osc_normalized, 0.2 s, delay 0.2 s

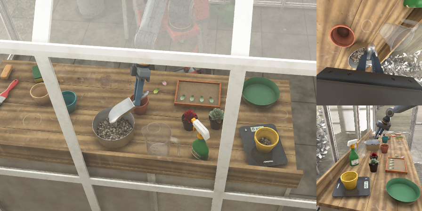R 607 -464 169, 35 -35 -87, 92 -6 39, 17. Camera 1729 -768 1522, -60 22 -77, 38 92 -4

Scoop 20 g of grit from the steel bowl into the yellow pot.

[-0.064, 0.018, -0.037, -0.219, 0.013, 0.142, 1.00]
